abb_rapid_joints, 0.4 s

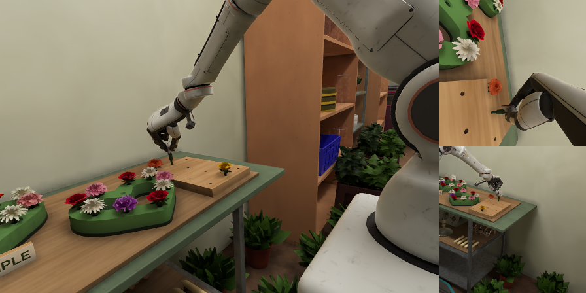R joints 13 36 91 -95 -13 46, 831 -140 110, 39 -42 -82, 79 61 5, 0, tips 21 54 177, 23 77 178, 9 62 105, -14 57 94, -30 56 85. Torso joints 516. Base. Camera 92 404 318, 64 -73 -24, -76 -65 -6
MoveAbsJ [12.5,36.1,91.4,-95.1,-13.5,45.8], vmax, fine, tool0;
g_MoveTo 0.0;
Set_thumb [21.4,54.3,176.5];
Set_index [23.3,76.8,178.5];
Set_middle [9.0,61.8,105.3];
Set_ring [-13.9,57.2,93.9];
Set_little [-30.0,55.7,84.7];
Set_torso [516.2];
Set_base [0.0,0.0,0.0];

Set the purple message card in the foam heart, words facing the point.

MoveAbsJ [12.4,34.7,91.0,-103.6,-13.8,54.8], vmax, fine, tool0;
Set_thumb [22.3,63.7,173.8];
Set_index [24.5,67.1,174.7];
Set_middle [9.0,60.8,100.3];
Set_ring [-13.9,57.2,89.9];
Set_little [-30.0,55.7,80.7];
Set_base [-0.2,0.1,0.0];
